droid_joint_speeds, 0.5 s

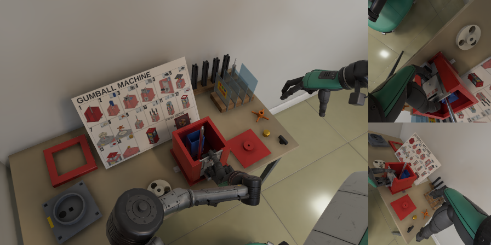R joints 98 93 -64 125 98 -73 11, 429 -300 318, 0 1 -100, 91 42 1, 96, tips 15 -12 123, 24 105 124, 6 106 125, -10 40 69, -21 39 64. L joints 107 14 -117 118 41 -75 -66, 478 -32 116, 97 -10 -20, 20 0 98, 62, tips 15 -5 124, 24 -82 126, 6 -83 125, -10 -43 56, -22 -42 51. Torso joints 207. Base. Camera 198 247 925, 48 -29 -83, -50 -86 1

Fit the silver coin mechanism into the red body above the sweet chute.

[-0.17, 0.08, -0.15, -0.12, 0.22, 0.24, -0.69, 0.26, 0.001, 0.034, 0.003, 0.001, -0.041, 0.003, 0.000, -0.035, 0.000, 0.000, 0.000, -0.008, -0.001, -0.001, -0.007, -0.01, -0.01, 0.00, 0.01, 0.00, -0.01, 0.01, 0.32, 0.003, 0.074, 0.011, 0.002, -0.034, 0.004, 0.000, -0.038, 0.007, 0.000, 0.000, 0.000, 0.000, 0.000, 0.000, 0.000, 0.000, 0.000, 0.000]
